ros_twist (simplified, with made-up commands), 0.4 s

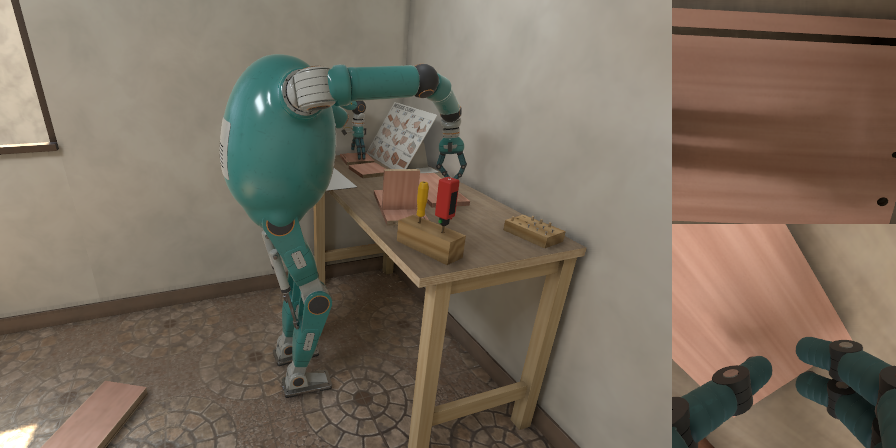R 589 -97 859, 9 -10 -99, 76 -64 13, 13, tips 0 -16 145, 12 15 146, -12 14 146. L 459 548 790, -1 0 -100, 13 99 0, 126, tips 0 96 131, 12 -94 133, -12 -94 134. Base. Camera -294 -1368 1325, 29 87 -41, 95 -32 1

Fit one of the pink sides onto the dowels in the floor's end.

right_twist: {linear: {x: 0.000, y: 0.000, z: 0.000}, angular: {x: 0.00, y: 0.00, z: 0.00}}
right_gripper: {position: 0.014}
right_thumb: {thumb_x: 0.000, thumb_y: 0.000, thumb_z: 0.000}
right_index: {index_x: 0.000, index_y: 0.000, index_z: 0.000}
right_middle: {middle_x: 0.000, middle_y: 0.000, middle_z: 0.000}
left_twist: {linear: {x: 0.000, y: -0.001, z: -0.023}, angular: {x: 0.00, y: 0.00, z: 0.00}}
left_gripper: {position: 0.126}
left_thumb: {thumb_x: 0.000, thumb_y: 0.000, thumb_z: 0.000}
left_index: {index_x: 0.000, index_y: 0.000, index_z: 0.000}
left_middle: {middle_x: 0.000, middle_y: 0.000, middle_z: 0.000}
cmd_vel: {linear: {x: 0.000, y: 0.000}, angular: {z: 0.000}}
